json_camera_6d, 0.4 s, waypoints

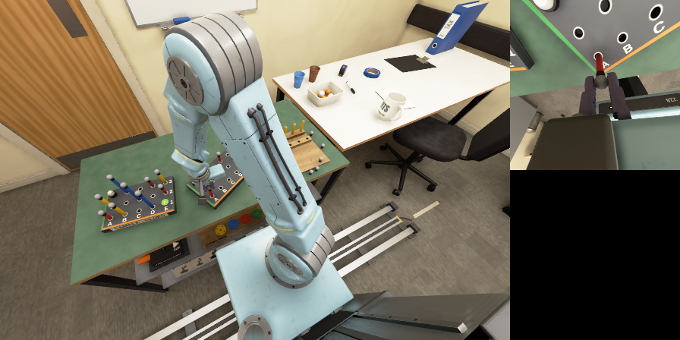R -179 67 683, 1 57 82, 90 -36 24, 17. Camera 698, 0 -58 -81
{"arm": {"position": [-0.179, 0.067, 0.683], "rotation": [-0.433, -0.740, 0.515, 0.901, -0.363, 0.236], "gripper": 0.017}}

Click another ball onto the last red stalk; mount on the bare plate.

{"arm": {"position": [-0.179, 0.068, 0.686], "rotation": [-0.432, -0.740, 0.515, 0.902, -0.363, 0.235], "gripper": 0.000}}
